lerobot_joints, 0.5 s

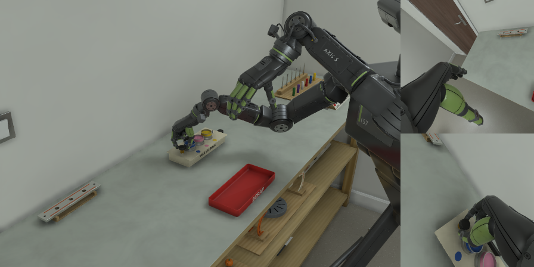R joints 31 35 1 79 19 -77 18, 569 -482 72, 0 -1 -100, 90 -44 0, 13, tips 17 28 124, 15 68 125, 6 44 65, -10 42 58, -22 41 53. L joints 114 19 -75 81 76 -99 59, 534 45 450, 0 0 -100, -100 0 0, 96, tips 15 12 123, 21 -106 124, 4 -106 125, -13 -107 122, -28 -104 102. Torso joints 450. Base. Camera 964 928 885, -28 -84 -46, -95 31 0
{"right_j1.pos": 31.3, "right_j2.pos": 34.5, "right_j3.pos": 0.6, "right_j4.pos": 78.5, "right_j5.pos": 19.1, "right_j6.pos": -76.7, "right_j7.pos": 17.7, "right_grip.pos": 14, "right_thumb_x.pos": 16.8, "right_thumb_y.pos": 27.5, "right_thumb_z.pos": 123.8, "right_index_x.pos": 15.1, "right_index_y.pos": 67.8, "right_index_z.pos": 125.0, "right_middle_x.pos": 6.4, "right_middle_y.pos": 43.5, "right_middle_z.pos": 65.3, "right_ring_x.pos": -10.0, "right_ring_y.pos": 41.7, "right_ring_z.pos": 58.2, "right_little_x.pos": -22.0, "right_little_y.pos": 40.9, "right_little_z.pos": 53.2, "left_j1.pos": 113.8, "left_j2.pos": 18.6, "left_j3.pos": -74.7, "left_j4.pos": 80.8, "left_j5.pos": 75.8, "left_j6.pos": -98.6, "left_j7.pos": 59.5, "left_grip.pos": 100, "left_thumb_x.pos": 15.1, "left_thumb_y.pos": 12.0, "left_thumb_z.pos": 123.1, "left_index_x.pos": 21.1, "left_index_y.pos": -105.7, "left_index_z.pos": 124.2, "left_middle_x.pos": 4.0, "left_middle_y.pos": -106.2, "left_middle_z.pos": 125.3, "left_ring_x.pos": -12.5, "left_ring_y.pos": -106.9, "left_ring_z.pos": 121.5, "left_little_x.pos": -28.1, "left_little_y.pos": -104.4, "left_little_z.pos": 102.2, "t1.pos": 449.9, "forward.pos": 0.0, "left.pos": 0.0, "turn_left.pos": 0.0}

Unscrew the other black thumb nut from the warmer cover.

{"right_j1.pos": 45.8, "right_j2.pos": 20.5, "right_j3.pos": -2.1, "right_j4.pos": 61.8, "right_j5.pos": -20.7, "right_j6.pos": -98.0, "right_j7.pos": 70.1, "right_grip.pos": 11, "right_thumb_x.pos": 14.7, "right_thumb_y.pos": 29.2, "right_thumb_z.pos": 123.9, "right_index_x.pos": 15.2, "right_index_y.pos": 64.4, "right_index_z.pos": 125.0, "right_middle_x.pos": 6.4, "right_middle_y.pos": 43.5, "right_middle_z.pos": 74.3, "right_ring_x.pos": -10.0, "right_ring_y.pos": 40.7, "right_ring_z.pos": 66.2, "right_little_x.pos": -21.0, "right_little_y.pos": 38.9, "right_little_z.pos": 59.2, "left_j1.pos": 113.9, "left_j2.pos": 18.4, "left_j3.pos": -74.7, "left_j4.pos": 80.7, "left_j5.pos": 75.7, "left_j6.pos": -98.6, "left_j7.pos": 59.6, "left_grip.pos": 100, "left_thumb_x.pos": 15.1, "left_thumb_y.pos": 12.0, "left_thumb_z.pos": 123.1, "left_index_x.pos": 21.1, "left_index_y.pos": -105.7, "left_index_z.pos": 124.2, "left_middle_x.pos": 4.0, "left_middle_y.pos": -106.2, "left_middle_z.pos": 125.3, "left_ring_x.pos": -12.5, "left_ring_y.pos": -106.9, "left_ring_z.pos": 121.5, "left_little_x.pos": -28.1, "left_little_y.pos": -104.4, "left_little_z.pos": 102.2, "t1.pos": 449.9, "forward.pos": 0.0, "left.pos": -0.1, "turn_left.pos": 0.0}
